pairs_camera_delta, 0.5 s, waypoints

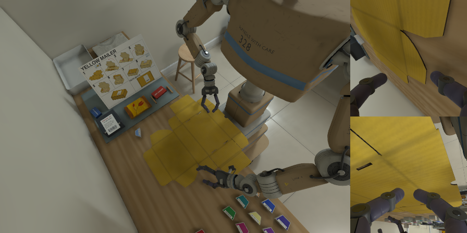R 208 -36 1029, 12 93 35, 99 -9 -8, 12, tips 0 -14 146, 0 14 147. L 130 285 851, -70 9 71, 43 85 32, 60, tips 0 39 146, 0 -38 147. Base. Camera 950, -11 -47 -88

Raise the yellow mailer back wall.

R: position x=-1 y=+14 z=+25 rotation rx=+0.0 ry=-0.5 rz=-0.2 grip=-12 thumb thumb_x=+0 thumb_y=+9 thumb_z=+0 index index_x=+0 index_y=-8 index_z=+0 | L: position x=-3 y=-3 z=+4 rotation rx=-0.1 ry=+0.0 rz=+0.1 grip=+1 thumb thumb_x=+0 thumb_y=+0 thumb_z=+0 index index_x=+0 index_y=+0 index_z=+0 | base forward=+0 left=+0 turn_left=+0.0
